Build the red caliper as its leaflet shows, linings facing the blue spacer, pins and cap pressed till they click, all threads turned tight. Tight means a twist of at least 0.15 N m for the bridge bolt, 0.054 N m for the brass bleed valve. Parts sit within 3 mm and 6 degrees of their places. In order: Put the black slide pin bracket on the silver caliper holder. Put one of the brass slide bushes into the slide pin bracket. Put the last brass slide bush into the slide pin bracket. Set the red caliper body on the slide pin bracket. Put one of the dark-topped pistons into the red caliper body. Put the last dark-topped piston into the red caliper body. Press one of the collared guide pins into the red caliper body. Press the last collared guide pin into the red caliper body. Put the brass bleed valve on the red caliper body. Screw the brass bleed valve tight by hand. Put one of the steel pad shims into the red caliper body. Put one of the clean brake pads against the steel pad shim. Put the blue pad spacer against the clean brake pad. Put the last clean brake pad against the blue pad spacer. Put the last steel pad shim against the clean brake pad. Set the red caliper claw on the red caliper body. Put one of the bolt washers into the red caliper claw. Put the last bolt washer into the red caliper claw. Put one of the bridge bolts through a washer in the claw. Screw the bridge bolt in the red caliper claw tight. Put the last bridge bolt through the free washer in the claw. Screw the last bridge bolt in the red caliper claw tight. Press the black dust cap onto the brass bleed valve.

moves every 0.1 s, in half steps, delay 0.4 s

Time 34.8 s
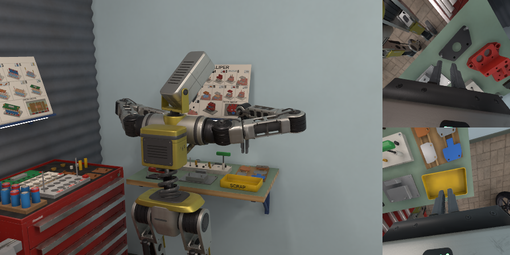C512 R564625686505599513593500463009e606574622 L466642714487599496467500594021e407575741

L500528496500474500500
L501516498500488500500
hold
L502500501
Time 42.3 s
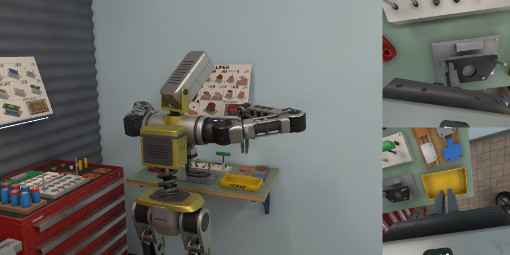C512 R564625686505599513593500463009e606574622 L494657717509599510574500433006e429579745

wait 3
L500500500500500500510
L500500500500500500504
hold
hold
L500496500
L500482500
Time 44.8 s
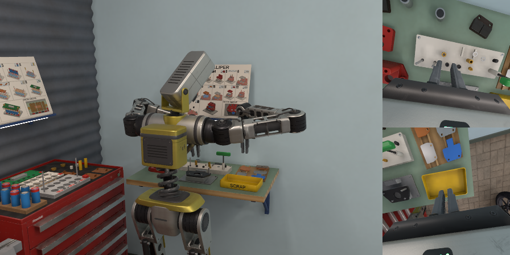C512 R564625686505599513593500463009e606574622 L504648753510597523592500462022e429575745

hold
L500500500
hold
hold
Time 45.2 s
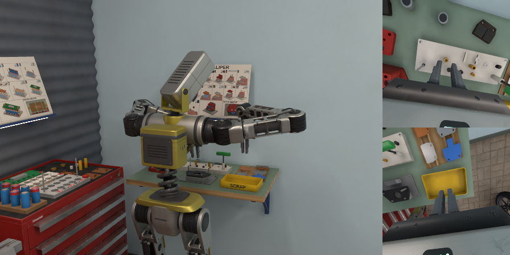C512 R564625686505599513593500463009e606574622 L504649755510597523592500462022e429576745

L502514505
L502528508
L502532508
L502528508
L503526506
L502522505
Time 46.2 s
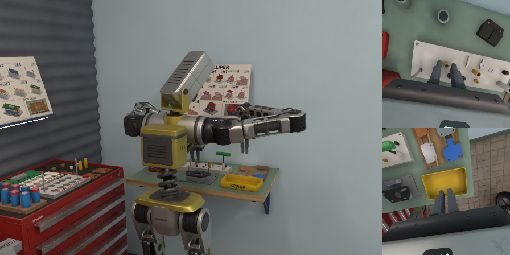C512 R564625686505599513593500463009e606574622 L504657757509597523593500463022e431580745

hold
L500500500500500500478
hold
hold
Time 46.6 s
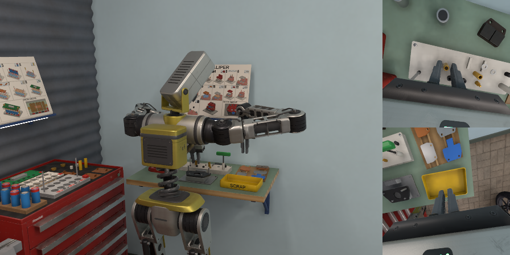C512 R564625686505599513593500463009e606574622 L505658757510597524593500462022e431581745

hold
hold
hold
L501486498
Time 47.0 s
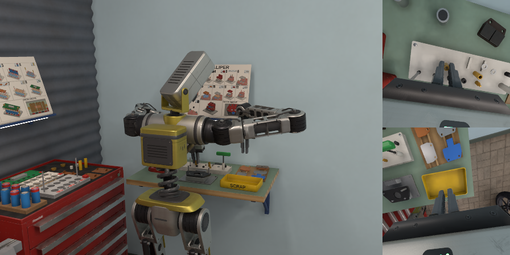C512 R564625686505599513593500463009e606574622 L505658757510597524593499462012e431581745

L502472492
L504464468
L502466442
L488468421
L473474408e490474497
R500500500 L463478405
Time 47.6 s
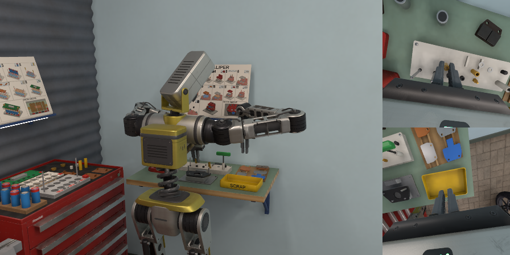C512 R564625686505599513593500463009e606574622 L505655756510597524593499463012e431580745

L461480404
L465482413
L473486424
L482494445
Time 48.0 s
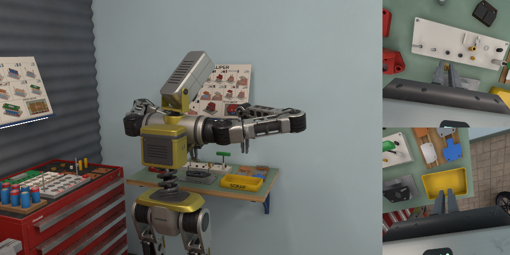C512 R564625686505599513593500463009e606574622 L501648738511596524593499462012e430575745

L491500463
L496502482
L499502493
hold
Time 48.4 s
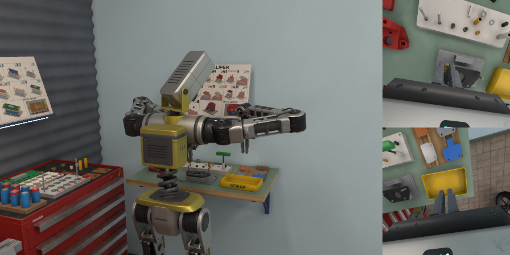C512 R564625686505599513593500463009e606574622 L495645721510597524593499462012e429572744

hold
hold
hold
hold
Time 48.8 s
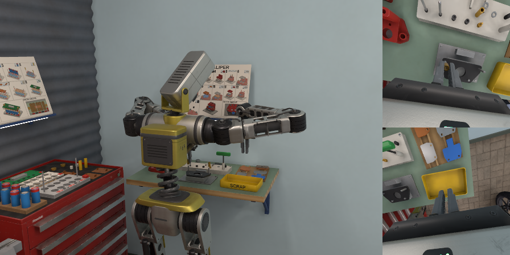C512 R564625686505599513593500463009e606574622 L494645717510597524593500462012e431572744

L500502500
L500506500
L500508500
L500508500
L498508499
L498508499
L500508500
L500508500
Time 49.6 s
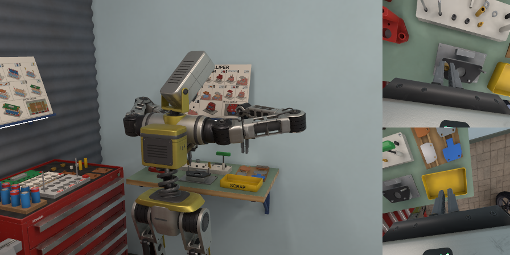C512 R564625686505599513593500463009e606574622 L494646718510597524593500462012e432573745

L500508500
L500510500
L501510498
L501510498
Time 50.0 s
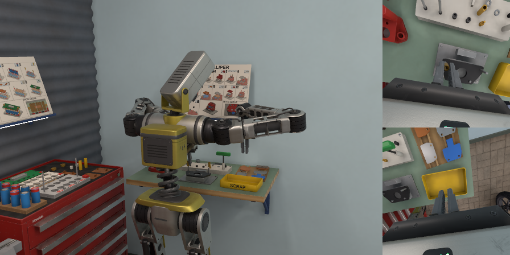C512 R564625686505599513593500463009e606574622 L494648717510597524593500462012e432574745

L500510500
L500510500
L500510500
L500510500
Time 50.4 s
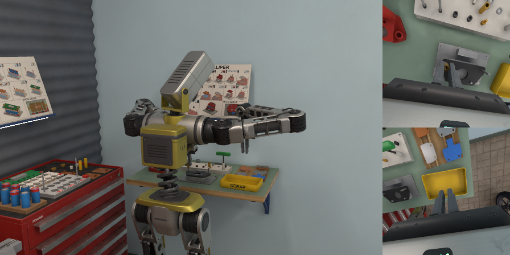C512 R564625686505599513593500463009e606574622 L494650717510597524593500463012e433576745

L500510500
L498510499
L498510499
L500510500
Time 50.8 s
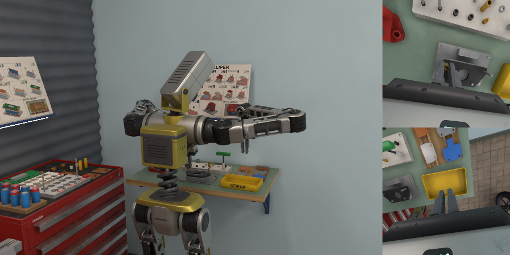C512 R564625686505599513593500463009e606574622 L494652717510597524593500462012e433577745

L500508500
Le503496499
L500502500
hold
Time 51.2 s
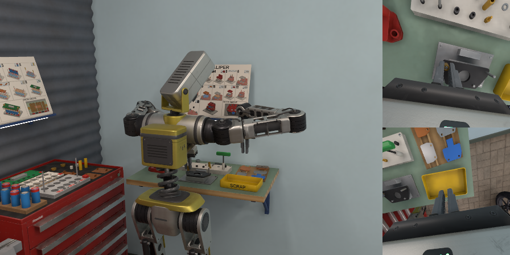C512 R564625686505599513593500463009e606574622 L494654717510597524593499462012e433578745

hold
L500500500
hold
hold
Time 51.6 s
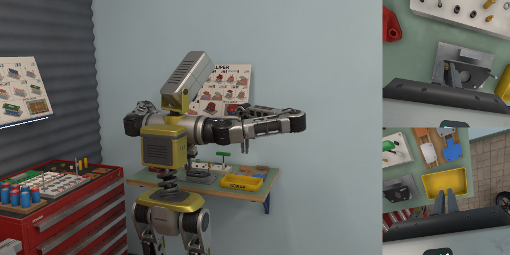C512 R564625686505599513593500463009e606574622 L494655717510597524593500462012e434578745

hold
L500500500500500500510
L500500500500500500505
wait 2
L500494500
L500482500
L503472504500502500500
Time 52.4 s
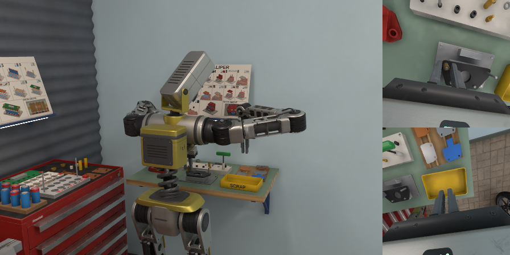C512 R564625686505599513593500463009e606574622 L494655717510597524593500462017e434578745

L508470514503506499500
L519474531505516498500
L537484554505532498500
L557492572506548497500
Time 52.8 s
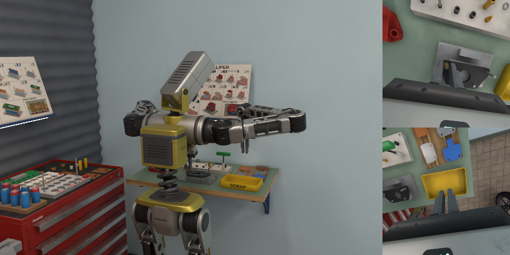C512 R564625686505599513593500463009e606574622 L494653717510597524593499462017e433577745

L571498579505560496500
L579500577506568494505
L575502571507566492500
L563502560507556492500
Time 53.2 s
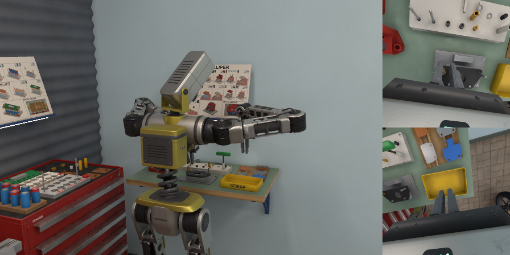C512 R564625686505599513593500463009e606574622 L498648724514596525587500451017e431573745

L545506543504538493500
L525508525503522495500
L510504510501510498500
hold
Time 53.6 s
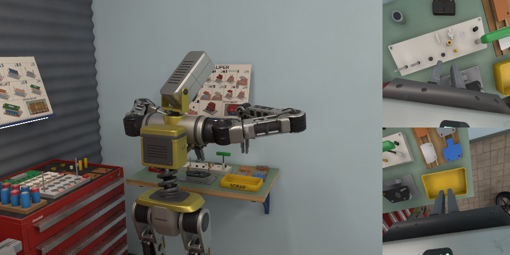C512 R564625686505599513593500463009e606574622 L515648742530594518552500415022e431576745

hold
hold
hold
L506514501
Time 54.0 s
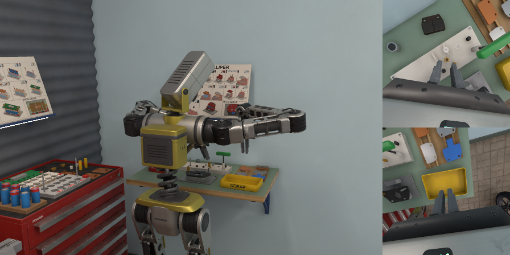C512 R564625686505599513593500463009e606574622 L520649746534593514539500408022e432578745

L511528504
L513534505e518512501
L511530506501502498500
L510526503
L508522502
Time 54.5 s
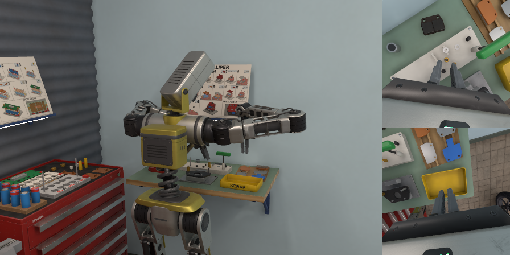C512 R564625686505599513593500463009e606574622 L521651746534593514539500408022e434579745

L505512503
L502506501
hold
hold
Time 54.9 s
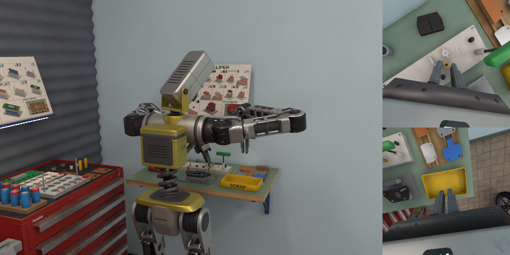C512 R564625686505599513593500463009e606574622 L523657747535593514539500408022e437582745

L500500500500500500478
hold
hold
hold
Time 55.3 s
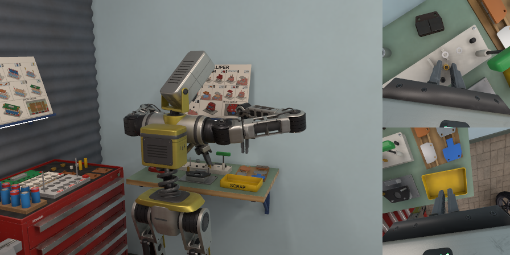C512 R564625686505599513593500463009e606574622 L524658748535593514539500408022e437582745

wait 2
L499484497
L499470493
L496460473
L494456449
L492462423
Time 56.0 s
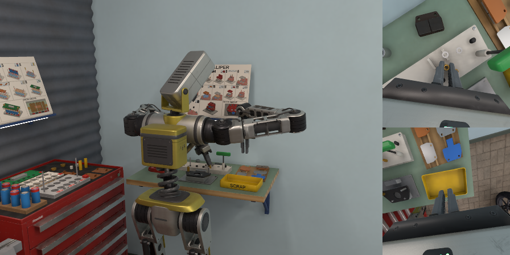C512 R564625686505599513593500463009e606574622 L524658748535593514539500408011e437582745

L493472405
L493482396499500502500
L496486395e541480492
L497488405
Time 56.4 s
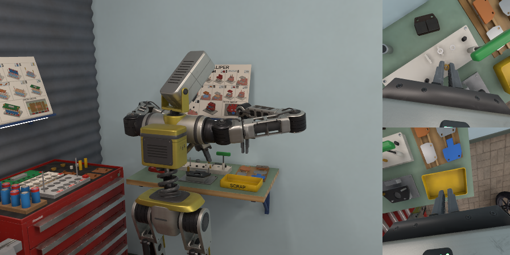C512 R564625686505599513593500463009e606574622 L523649740535592515539500408011e436577745

L498490417
L499496440
L500502463
L501504482
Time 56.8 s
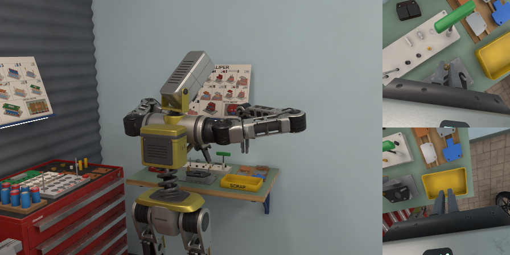C512 R564625686505599513593500463009e606574622 L521646718534593515539500408011e443573744

hold
hold
L500500500
hold
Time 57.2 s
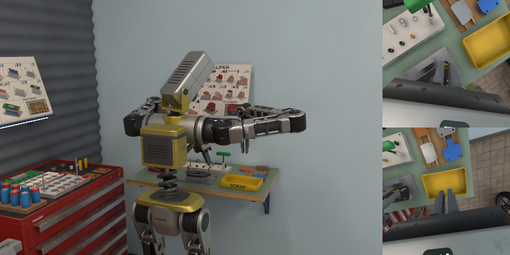C512 R564625686505599513593500463009e606574622 L521645707534593514539500408011e449573742

L500500500501498498500
hold
L500500500500500500500
L500500500
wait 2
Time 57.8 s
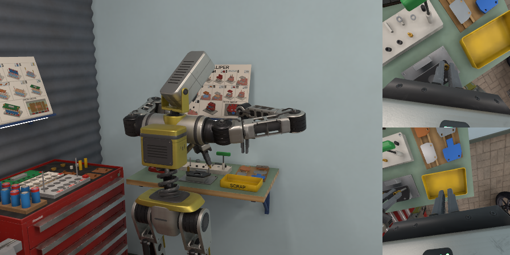C512 R564625686505599513593500463009e606574622 L521645706535593515539500408011e449573742

L497504501
L497508501
L497510501
L500508500
L500506500
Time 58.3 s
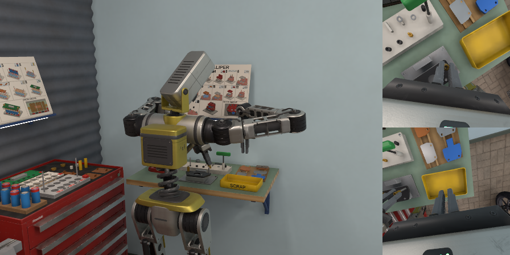C512 R564625686505599513593500463009e606574622 L521645706535593515539500408011e449573742

L500508500
L500510500
L500500500
hold
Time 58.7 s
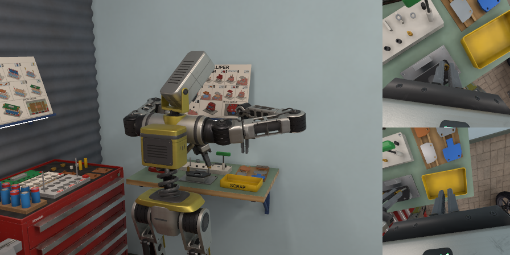C512 R564625686505599513593500463009e606574622 L521647707535593515539500408011e449574743

hold
hold
hold
hold
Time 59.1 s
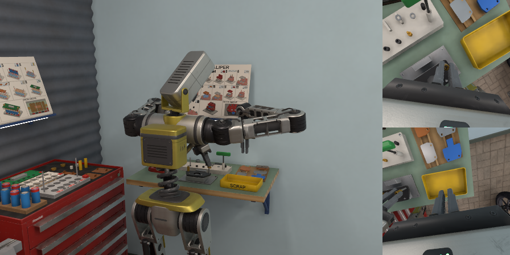C512 R564625686505599513593500463009e606574622 L521647706535592515539500408011e449574743

L500498500
L500496500
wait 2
L501502503
L501506503
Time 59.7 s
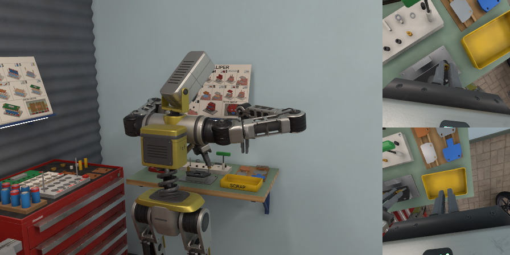C512 R564625686505599513593500463009e606574622 L521647706535593515539500408011e449574743

L500508500
hold
L498504499
hold
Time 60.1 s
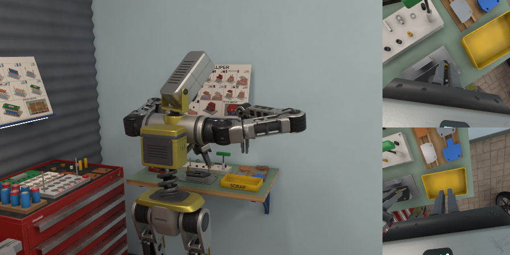C512 R564625686505599513593500463009e606574622 L521647707535593515539500408011e449574743

hold
hold
L500502500
L500504500
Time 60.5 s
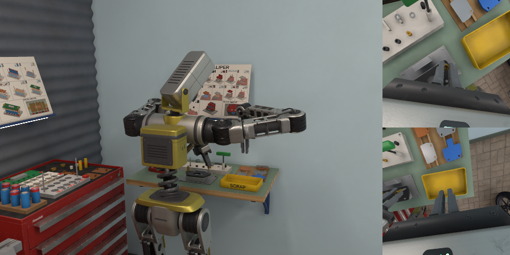C512 R564625686505599513593500463009e606574622 L521648707535593515539500408011e449575743

L500508500
L500510500
L500510500
L500510500
L498510499
L498510499
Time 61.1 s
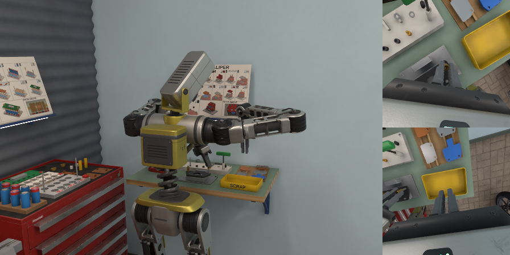C512 R564625686505599513593500463009e606574622 L521649707535593515539500408011e449576743

L498510499
L498510499
L498510499
L498512499
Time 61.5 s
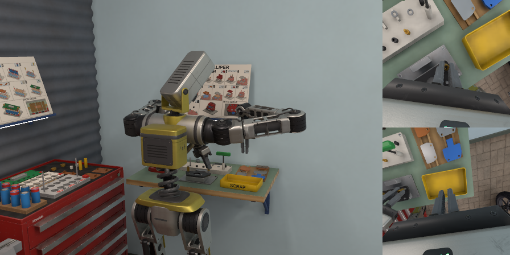C512 R564625686505599513593500463009e606574622 L521651707535593515539500408011e450577743

L498512499
L498510499
L498508499
hold
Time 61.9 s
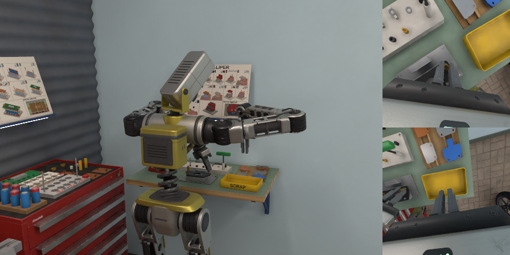C512 R564625686505599513593500463009e606574622 L521653707535593515539500408011e450578743

hold
L500500500
hold
hold
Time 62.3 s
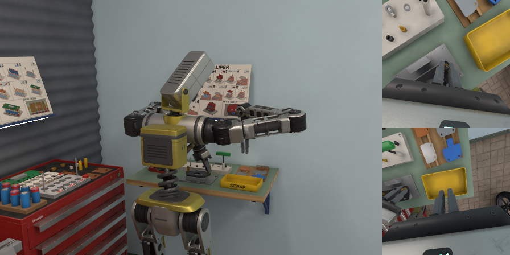C512 R564625686505599513593500463009e606574622 L521655707535593515539500408011e450579743

hold
L500500500500500500510
L500500500500500500505
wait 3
L500490500
L500476500
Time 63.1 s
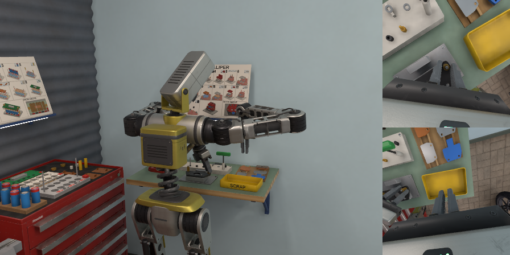C512 R564625686505599513593500463009e606574622 L521655707535593515539500408016e450579743

L494468503
L488468509501500498500
L470474522501496498500
L448480538501492498500
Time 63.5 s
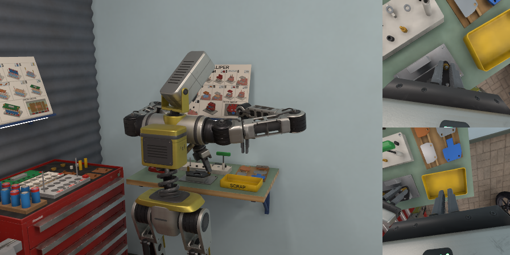C512 R564625686505599513593500463009e606574622 L521653706535593515539500408016e450578743

L427488551499486502500
L416494559497478505540
L409498562494472511540
L408500564490466515540
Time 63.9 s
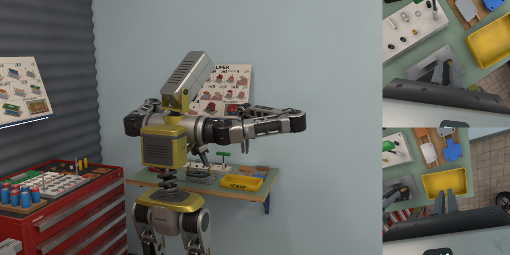C512 R564625686505599513593500463009e606574622 L514647711535592516542500409016e440574744

L408502564486462517540e414490483
L408504564485458519539
L409502562482458520500
L408504559481460519500
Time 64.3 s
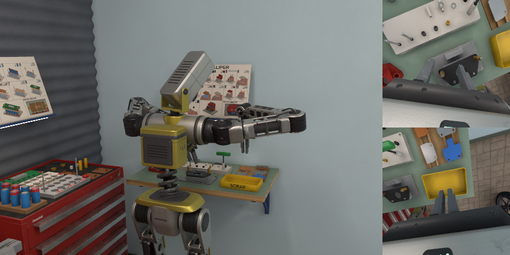C512 R564625686505599513593500463009e606574622 L496646724526595518559499419065e419573743

L408504559481464515500
L410504560483468511500
L418506555486476508500e446506470
L429508548492484507500
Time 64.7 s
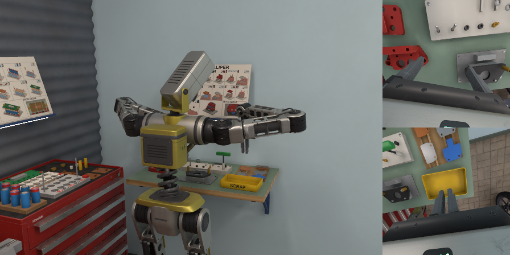C512 R564625686505599513593500463009e606574622 L476647737509599510580499440104e402573739

L448510538495490504500
L466512525
L482508513499498502500
hold
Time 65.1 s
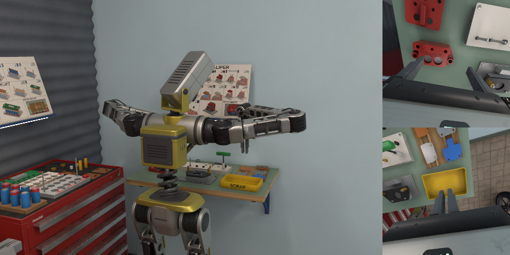C512 R564625686505599513593500463009e606574622 L460648748502600501589499455104e392575734

hold
hold
hold
L500514500
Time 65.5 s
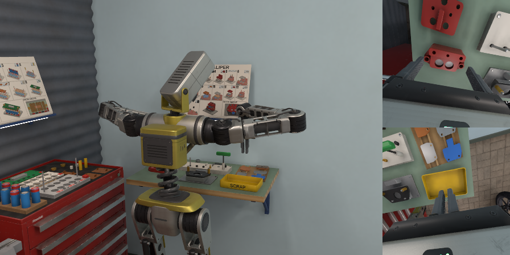C512 R564625686505599513593500463009e606574622 L454649753500600499591499458104e388576731

L499530502
L499536502
L502534501
L502532501
L500532500
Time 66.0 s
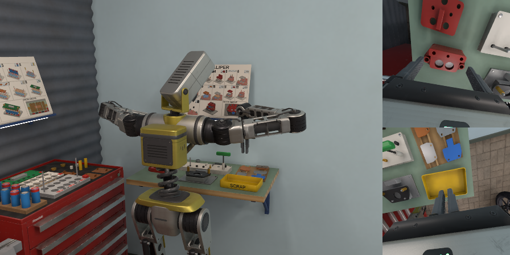C512 R564625686505599513593500463009e606574622 L454652753500600500591500458104e388577731

L500530500
L500528500
L500522500
L500516500
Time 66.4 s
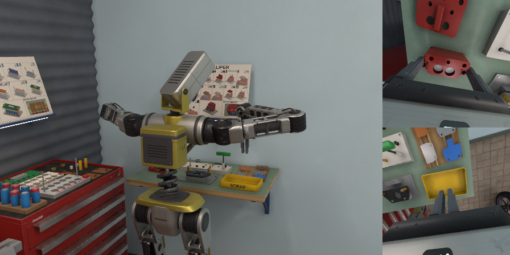C512 R564625686505599513593500463009e606574622 L454659753500600499591500458104e389580733

L500510500
hold
hold
L500500500500500500460
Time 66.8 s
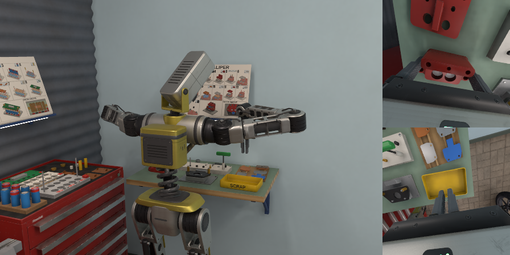C512 R564625686505599513593500463009e606574622 L454664753500600500591500458104e390581733

L500500500500500500460
L500500500500500500460
L500500500500500500490
L500500500500500500490
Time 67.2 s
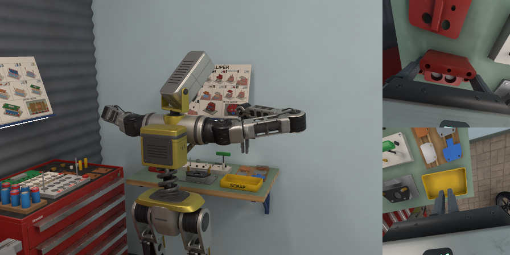C512 R564625686505599513593500463009e606574622 L454665753500600500591500458092e391582733

L500500500500500500490
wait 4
L501484498
L507468495
L529452484e511476506
L550444470500498500500e528474515
L570444459e548472524
L582452449499498502500e563470530
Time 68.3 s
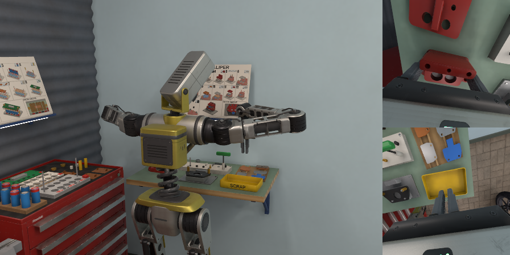C512 R564625686505599513593500463009e606574622 L454663753500600499591500458092e390581733

L589454446e579472531
L590456444498498499500e583474527
L589462441e586476522
L589468441e593478517
